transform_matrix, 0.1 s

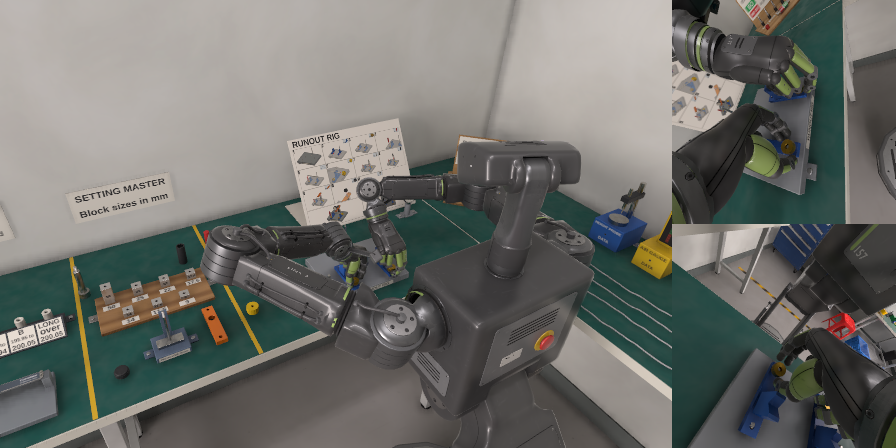R 408 -60 49, 0 0 -100, -100 -5 0, 27, tips 12 27 124, 24 69 125, 6 69 125, -10 40 66, -22 39 59. L 408 58 48, 0 0 -100, -56 83 0, 31, tips 15 -24 124, 23 -70 125, 6 -70 125, -10 -40 66, -21 -39 60. Base. Camera -386 585 882, 71 -42 -57, -49 -87 2
right matrix: 0.049 -0.999 -0.003 0.408 -0.999 -0.049 -0.004 -0.060 0.004 0.003 -1.000 0.049; gripper: 0.027; thumb: 0.012 0.027 0.124; index: 0.024 0.069 0.125; middle: 0.006 0.069 0.125; ring: -0.010 0.040 0.066; little: -0.022 0.039 0.059
left matrix: -0.832 -0.555 -0.001 0.408 -0.555 0.832 0.000 0.058 0.000 0.001 -1.000 0.048; gripper: 0.031; thumb: 0.015 -0.024 0.124; index: 0.023 -0.070 0.125; middle: 0.006 -0.070 0.125; ring: -0.010 -0.040 0.066; little: -0.021 -0.039 0.060
base: 0.000 0.000 0.000

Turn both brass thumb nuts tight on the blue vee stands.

right matrix: 0.041 -0.999 -0.003 0.411 -0.999 -0.041 -0.005 -0.059 0.005 0.003 -1.000 0.048; gripper: 0.038; thumb: 0.013 0.016 0.125; little: -0.021 0.039 0.059
left matrix: -0.832 -0.555 -0.001 0.409 -0.555 0.832 0.001 0.057 0.000 0.002 -1.000 0.047; thumb: 0.015 -0.023 0.124; middle: 0.006 -0.069 0.125; ring: -0.010 -0.040 0.065
base: 0.000 0.000 0.001
